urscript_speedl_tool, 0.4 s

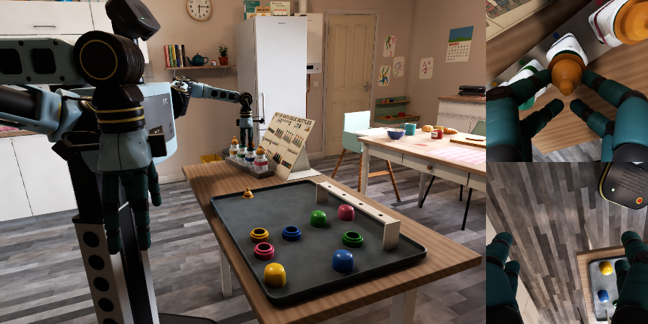R -166 199 393, 0 100 0, -16 0 99, 112, tips 19 -66 131, 19 66 131, -19 66 131, -19 -66 131. L 4 346 1451, 0 100 0, -11 0 -99, 27, tips 18 21 131, 19 -22 131, -19 -11 128, -19 11 128. Base. Camera 492, -1 29 96, 100 5 0

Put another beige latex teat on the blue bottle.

speedl(in_tool([0.000, 0.000, 0.000, 0.00, 0.00, 0.00]), a=5) # right
rq_move(0) # right
set_thumb([0.000, 0.000, 0.000]) # right
set_index([0.000, 0.000, 0.000]) # right
set_middle([0.000, 0.000, 0.000]) # right
set_ring([0.000, 0.000, 0.000]) # right
speedl(in_tool([0.001, 0.002, 0.034, 0.00, 0.00, 0.00]), a=5) # left
rq_move(227) # left
set_thumb([0.000, 0.000, 0.000]) # left
set_index([0.000, 0.000, 0.000]) # left
set_middle([0.000, 0.000, 0.000]) # left
set_ring([0.000, 0.000, 0.000]) # left
set_base([0.000, 0.000, 0.000])
